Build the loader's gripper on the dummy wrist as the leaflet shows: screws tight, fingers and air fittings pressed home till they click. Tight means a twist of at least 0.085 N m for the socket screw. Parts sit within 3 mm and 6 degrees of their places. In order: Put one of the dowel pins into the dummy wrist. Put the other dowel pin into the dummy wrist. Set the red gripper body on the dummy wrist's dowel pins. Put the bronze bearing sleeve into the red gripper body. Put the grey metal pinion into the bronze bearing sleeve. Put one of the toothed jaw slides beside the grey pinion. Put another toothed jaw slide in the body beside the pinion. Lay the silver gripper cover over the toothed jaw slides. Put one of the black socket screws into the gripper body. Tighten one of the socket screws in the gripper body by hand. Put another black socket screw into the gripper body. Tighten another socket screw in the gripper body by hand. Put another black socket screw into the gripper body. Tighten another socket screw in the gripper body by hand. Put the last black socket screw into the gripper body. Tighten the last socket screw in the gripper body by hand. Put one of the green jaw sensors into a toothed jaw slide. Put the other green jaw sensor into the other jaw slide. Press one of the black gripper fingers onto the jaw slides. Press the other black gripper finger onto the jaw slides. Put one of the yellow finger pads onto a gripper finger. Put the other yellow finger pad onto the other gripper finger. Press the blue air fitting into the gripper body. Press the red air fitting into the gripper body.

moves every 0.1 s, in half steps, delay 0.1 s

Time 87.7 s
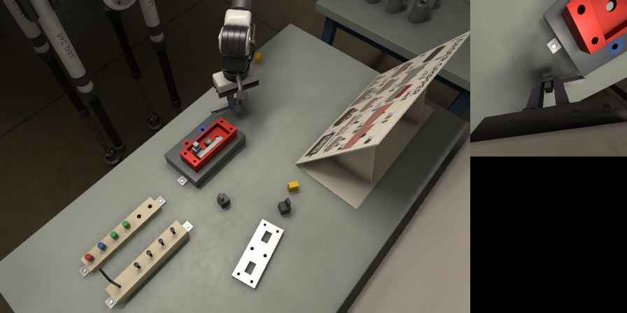C560 R498692407500600500408500460020e502628497

R492436479500490500500
R487446468500486500500
R485452460500484500500
R478462445500478500500
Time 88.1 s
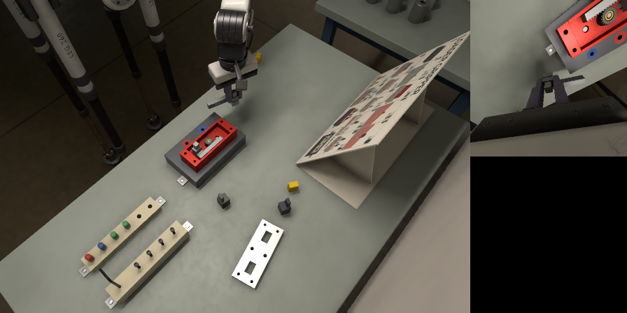C560 R497681402500600500411500454020e504623493

R472468432500472500500
R470476425500468500500
R472480428500468500500
R476486442498474501500
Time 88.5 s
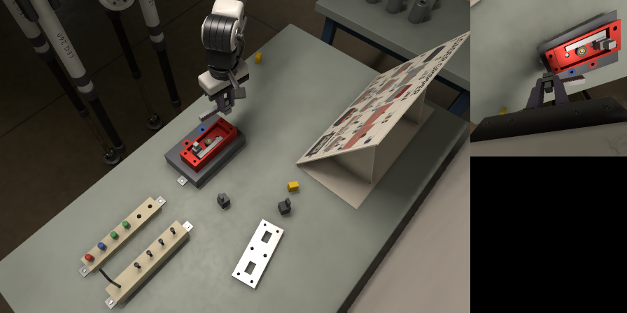C560 R491676389500600500422501437020e508617479

R482492455498480501500
R488502470500488500500
R493512481500492500500
R496520490
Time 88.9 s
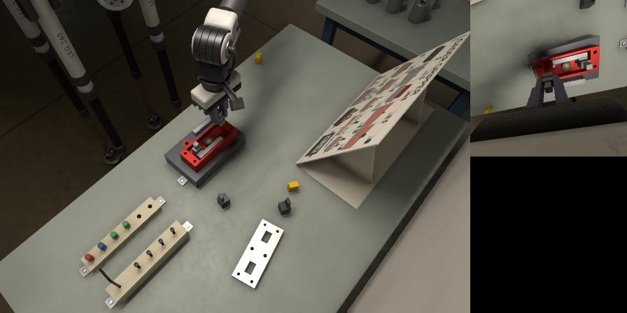C560 R488676380500600500431500428020e510615467

R498520497
R499514498
R500504500
hold
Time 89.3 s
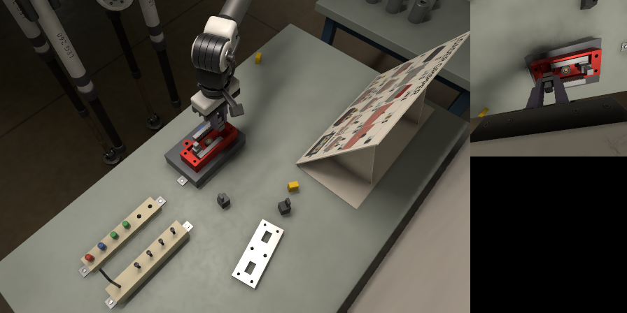C560 R488679379500600500431500427020e511617466

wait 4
R500502500
R500506500500498500500
R500508500
R500508500
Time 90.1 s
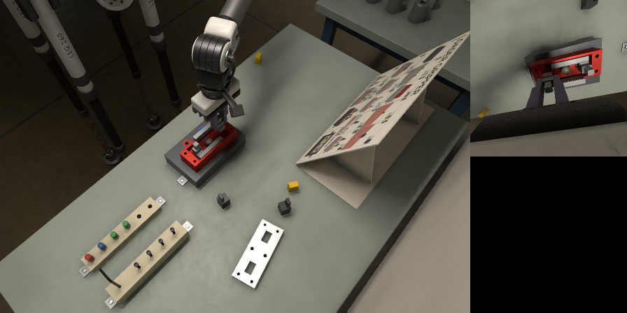C560 R488679379500600500432500427020e511617466

R500510500
R498510501
R498510501
R498510501
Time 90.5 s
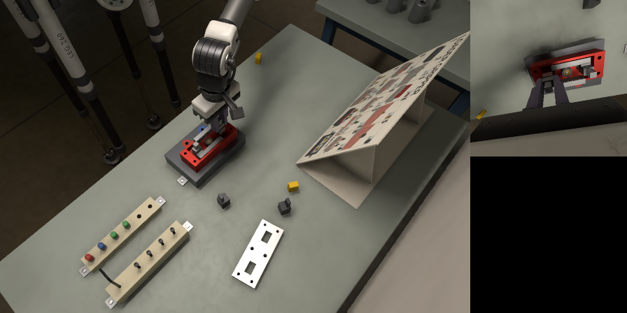C560 R488681379500600500432500427020e511618466

R500510500
R500510500
R500508500
R500510500
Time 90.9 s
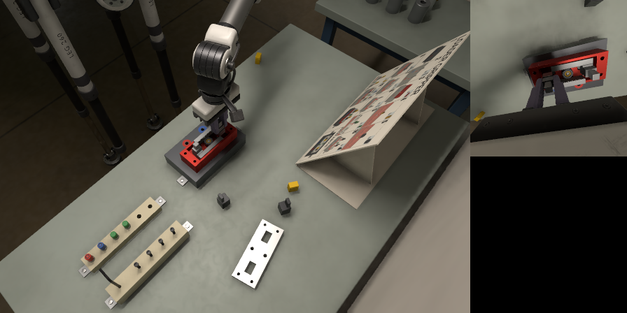C560 R488684379500600500432500427020e511619466

R500510500
R500510500
R500508500
R500508500
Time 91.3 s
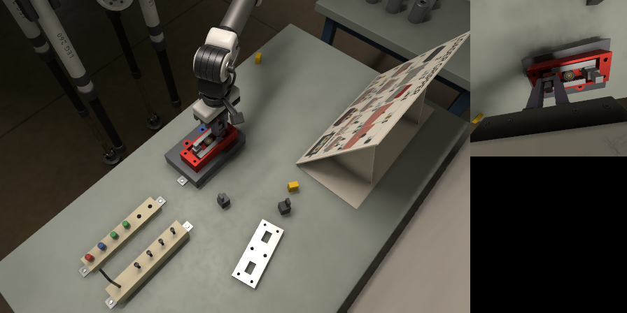C560 R488686379500600500432500427020e511621466

R500506500
R500506500
hold
R500500500
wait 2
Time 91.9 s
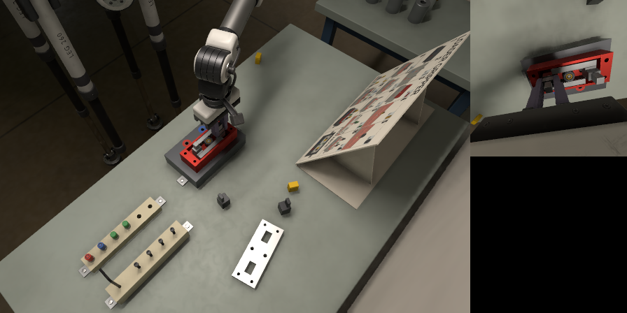C560 R488687379500600500432500427020e511621466

hold
hold
hold
R500500500500500500510
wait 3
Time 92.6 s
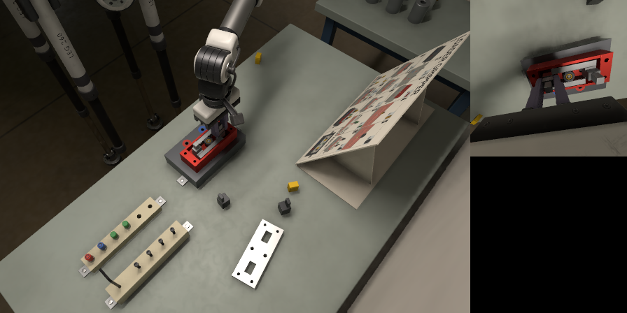C560 R488687379500600500432500427028e511621466

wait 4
R500486500
R500472500
R502458499500498500500
R502456496500496500540
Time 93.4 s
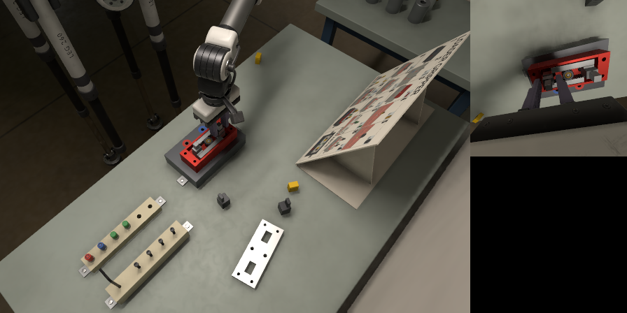C560 R488684379500600500432500427030e511619466

R504464488500492500540
R506478480500486500540
R510494463500476500540
R515506448500464500540
